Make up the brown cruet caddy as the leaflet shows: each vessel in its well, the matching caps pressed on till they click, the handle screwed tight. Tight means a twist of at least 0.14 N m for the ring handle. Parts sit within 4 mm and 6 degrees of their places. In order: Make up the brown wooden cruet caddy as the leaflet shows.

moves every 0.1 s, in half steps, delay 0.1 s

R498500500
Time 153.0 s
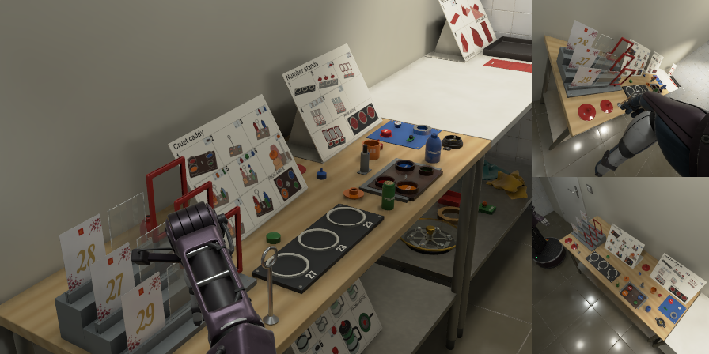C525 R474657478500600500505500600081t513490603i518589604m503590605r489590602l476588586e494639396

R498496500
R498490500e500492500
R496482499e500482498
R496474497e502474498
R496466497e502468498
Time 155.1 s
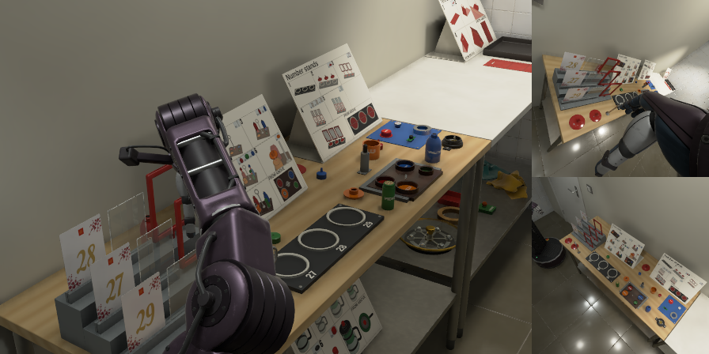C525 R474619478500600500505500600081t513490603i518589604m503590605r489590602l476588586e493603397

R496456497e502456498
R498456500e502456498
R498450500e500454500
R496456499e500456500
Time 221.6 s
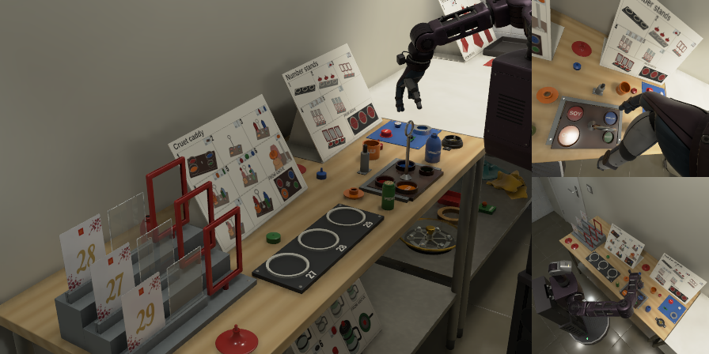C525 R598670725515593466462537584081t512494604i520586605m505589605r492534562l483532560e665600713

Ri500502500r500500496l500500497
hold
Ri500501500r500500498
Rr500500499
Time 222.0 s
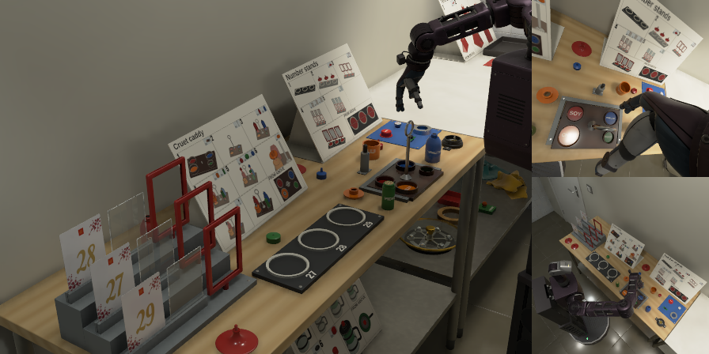C525 R598670725515593466462537584081t512490603i520588605m505589605r492534557l482533551e665600713

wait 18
R500498498t500501500i500499500m500498500
R508494501502502500500t500509501i500487501m500488500
R519488509504504503500t500509501m500488500
R537476521507508505500t500508501i500495500m500494500
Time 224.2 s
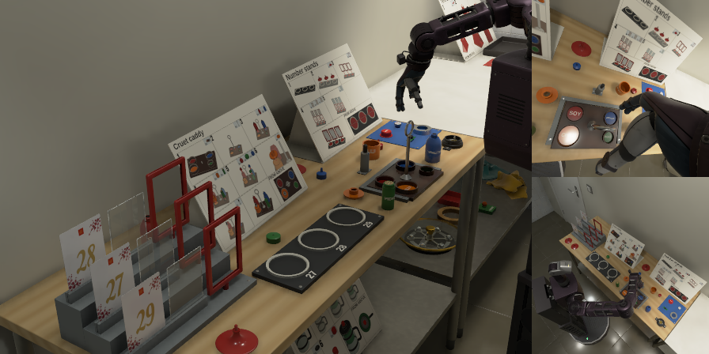C525 R598670725515593466462537585079t512493604i520584605m505585605r492533556l482532550e666600713

R553466532511514508500i500501500
R568458541512518510500t500511501i500496500m500495500r500500499l500501499
R575454548514520511500t500503500i500497500m500497500r499500500
R580452551516520511500t501512500i500494500m500494500r500500499l500500499e591490482
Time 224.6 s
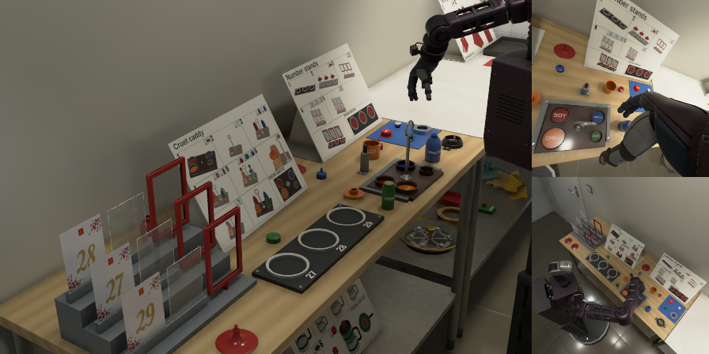C525 R608664732507596471468529590063t512502605i520577605m505578605r492533556l482533550e678598713

R580452551517520509500t500498499i500501500m500501500r500501500l500500501
R581452549517520509500m500501500
R580452551516522511500i500502500r500500501
R580452551516520511500t500497500
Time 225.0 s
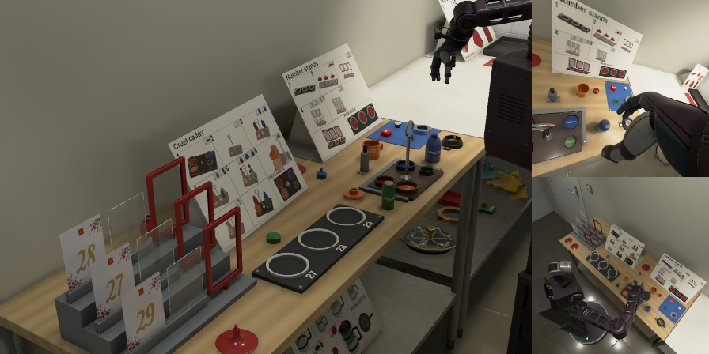C525 R625654743496598482480517596057t513506604i520575605m505575605r492534555l482533550e696597709

R580452551516520511500
R571456543515518509500e556512473
R560464537513516508500
R542474528509512506500
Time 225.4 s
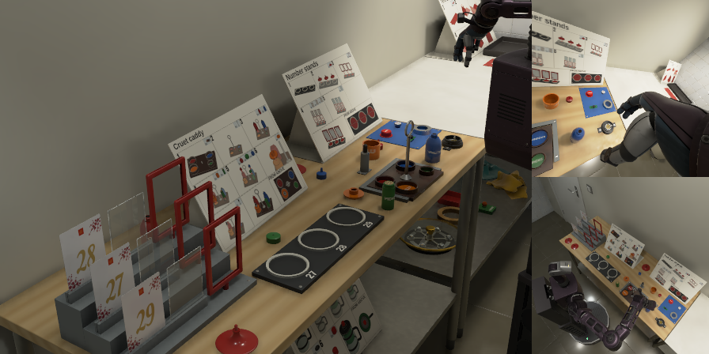C525 R641645754486599494492505600060t512503604i520575605m505576605r492534556l482533551e710601703

R525482517506508503500
R511490506504504501500
hold
R498500498
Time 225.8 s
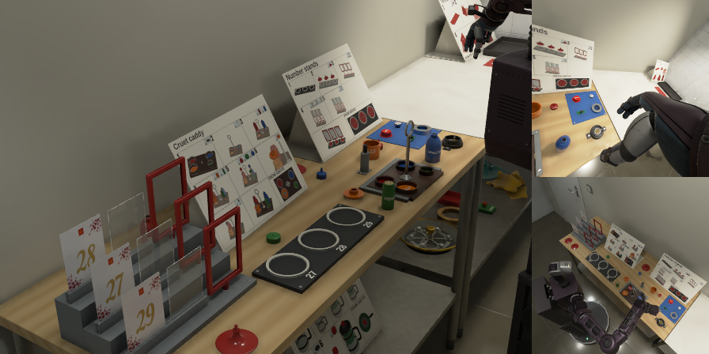C525 R647641759483599500499500600060t512503604i520575605m505576605r492534556l482533551e714602701

hold
hold
B499503500
B497507499
B494512499
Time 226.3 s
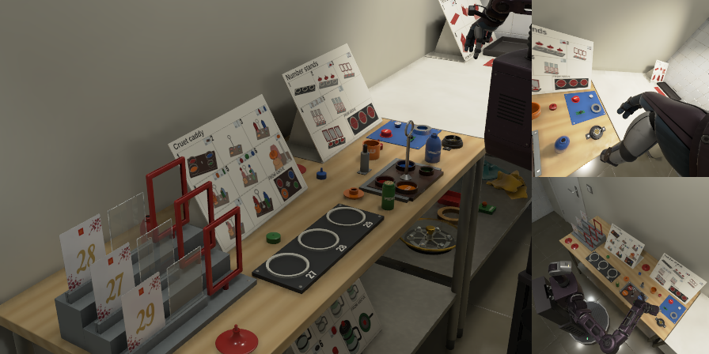C525 R647641759483599500499500600060t512503604i520575605m505576605r492534556l482533551e714603701

B492517498
B490523498
B488528497
B486533497
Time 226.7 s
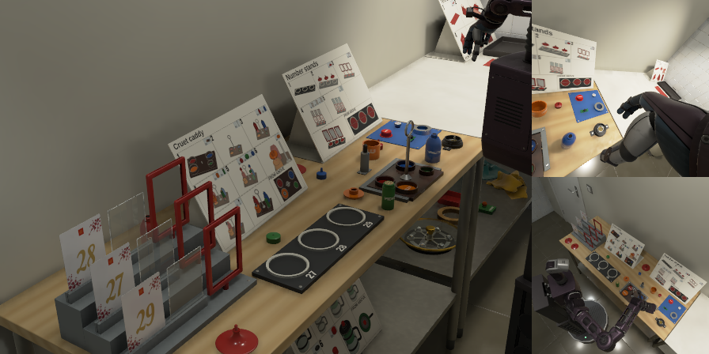C525 R644641752483599500499500600060t512503604i520575605m505576605r492534556l482533551e710602694

B484537497
B482542496
B480546495
B479551495
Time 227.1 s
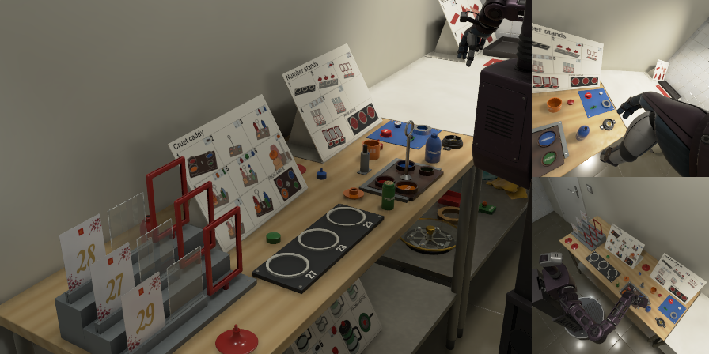C525 R637641738483599500500500600060t512503604i520575605m505576605r492534556l482533551e703602680

B478553495
B475558495
B474560494
B473562494
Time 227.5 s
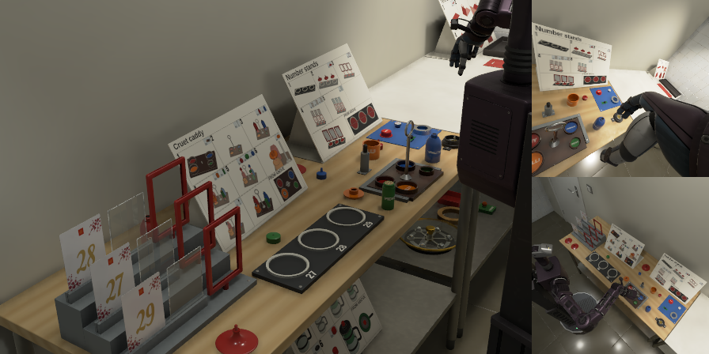C525 R626641718483599500502500600060t512503604i520575605m505576605r492534556l482533551e691602659

B472565494
B471568494
B471569493
B470571493
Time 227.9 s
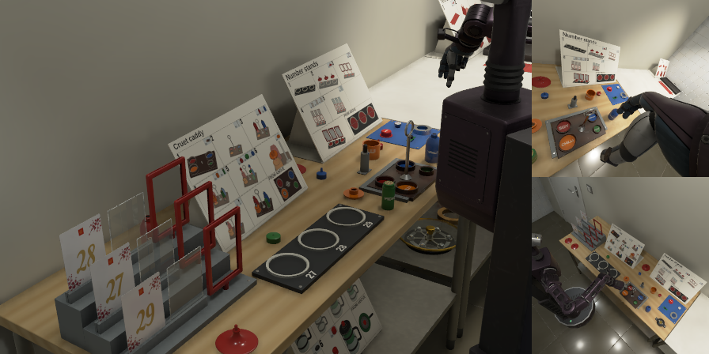C525 R613641694483599501503500600060t512503604i520575605m505576605r492534556l482533551e677602633

B469572493
B469572493
B469573493
B470571493
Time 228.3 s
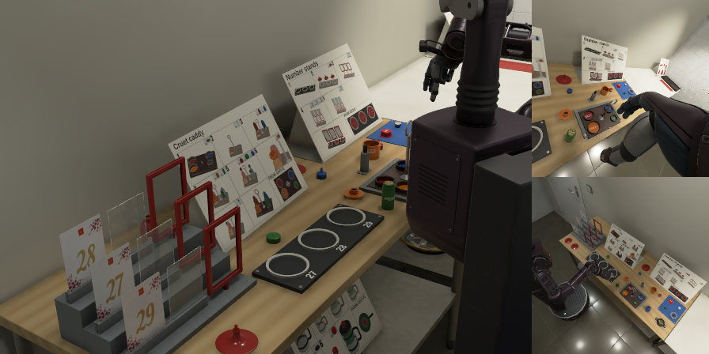C525 R598641667483599501506500600060t512503604i520575605m505576605r492534556l482533551e660602605

B470571493
B470570493
B471568494
B471566494
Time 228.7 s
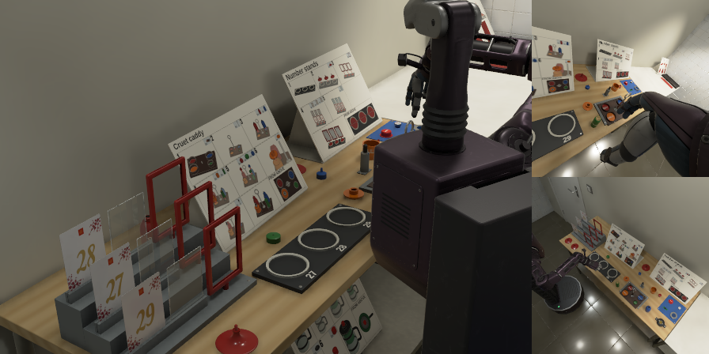C525 R582641641483599501508500600060t512503604i520575605m505576605r492534556l482533551e643603578

B472564494
B473562494
B475559494
B476556495
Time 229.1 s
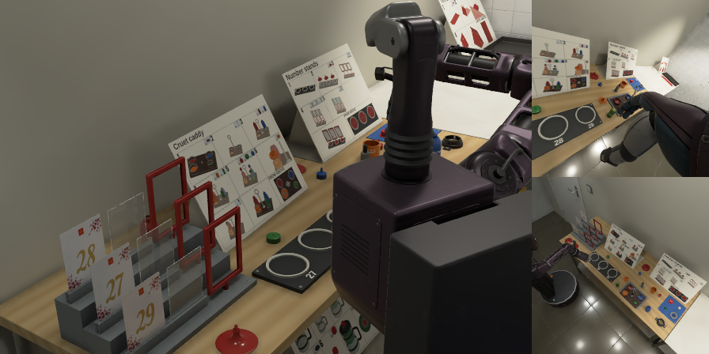C525 R567641617483599502509500600060t512503604i520575605m505576605r492534556l482533551e628603553

B478552495
B480548495
B481543496
B482540496
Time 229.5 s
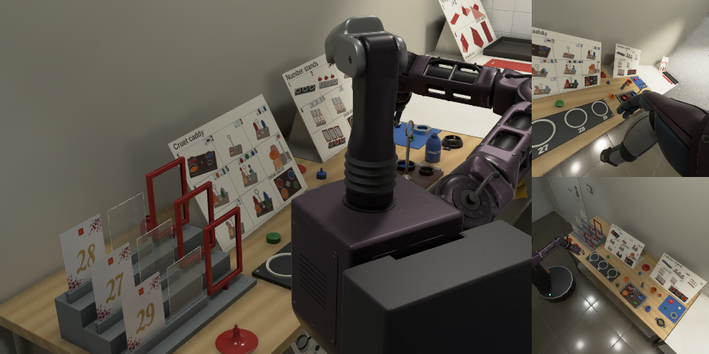C525 R554641598483599502511500599060t512503604i520575605m505576605r492534556l482533551e614603533

B485535497
B488531497
B489525498
B491520498
